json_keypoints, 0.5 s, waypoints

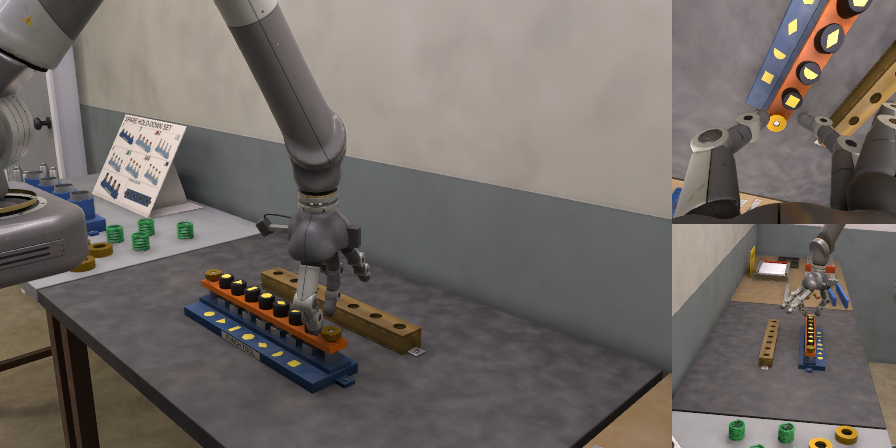R 457 -231 958, 7 4 -100, 90 42 8, 38, tips 0 -32 175, 30 123 159, 0 29 178, -30 124 157. Camera -182 -915 1382, 67 69 -29, 71 -70 0
{"arm": {"points": [448.4, -235.2, 1077.3, 430.4, -242.8, 955.4, 482.8, -218.6, 959.9], "thumb": [0.0, -31.9, 175.5], "index": [30.3, 122.9, 158.7], "middle": [0.0, 29.3, 177.9], "ring": [-30.3, 124.3, 157.1]}}

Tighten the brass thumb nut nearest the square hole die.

{"arm": {"points": [447.6, -255.4, 1061.0, 429.5, -263.7, 939.1, 482.1, -238.3, 943.6], "thumb": [0.0, -32.4, 175.6], "index": [30.3, 125.0, 156.6], "middle": [0.0, 29.8, 178.0], "ring": [-30.3, 123.9, 157.7]}}
